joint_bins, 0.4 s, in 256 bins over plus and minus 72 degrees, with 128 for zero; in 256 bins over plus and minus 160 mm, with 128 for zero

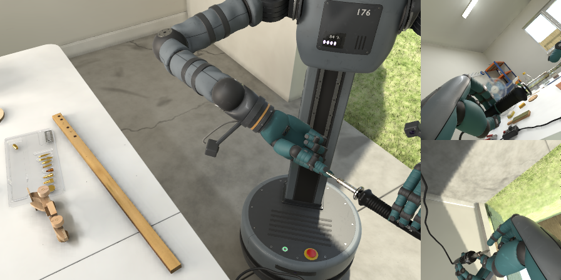R joints 66 53 -66 104 -61 46 -3, 488 -27 210, 59 81 2, -50 39 -77, 10, tips 15 29 125, 15 65 126, 6 44 74, -10 40 66, -21 39 60. L joints 57 56 -66 104 153 10 -85, 576 96 218, 69 -44 -58, -45 37 -82, 15, tips 15 -30 124, 20 -61 125, 4 -61 125, -12 -60 121, -28 -57 109. Torso joints 636. Camera 1064 -104 771, -73 -17 -67, -22 98 0

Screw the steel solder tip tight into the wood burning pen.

129 126 127 126 127 128 129 27 128 128 128 128 128 128 128 128 128 128 128 128 128 128 128 128 128 128 128 128 128 128 2 128 128 128 128 128 128 128 128 128 128 128 128 128 128 128 128
